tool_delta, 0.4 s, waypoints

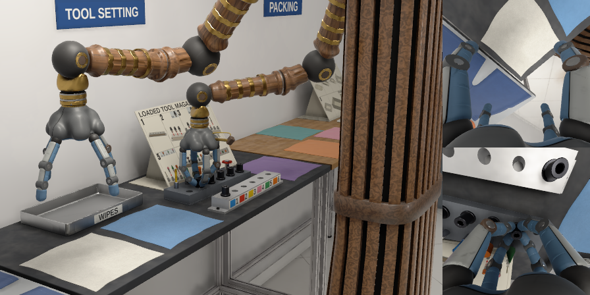R -71 588 1922, 0 100 0, -93 0 -38, 17, tips 0 -16 178, 18 -1 178, 1 20 178, -19 0 178. L -333 417 1358, 0 100 0, 55 0 84, 195, tips 0 110 179, 110 0 179, 0 -110 179, -110 0 179. Base. Camera 648, 0 24 97, 100 0 0

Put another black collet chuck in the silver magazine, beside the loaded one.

R503498457500500500485t500525484i465501474m500463473r536500474 L500500500500500500500 B500500500
